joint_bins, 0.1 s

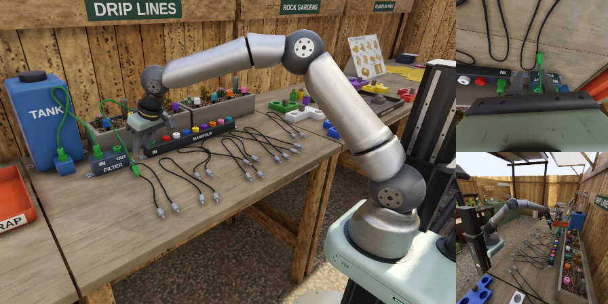R joints 80 40 37 75 -34 54 36, 388 -583 95, 13 -32 -94, 96 29 4, 35. Torso joints 383. Camera 695 148 495, -58 -66 -48, -75 66 2

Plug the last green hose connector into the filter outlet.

128 131 129 127 130 126 125 81 128
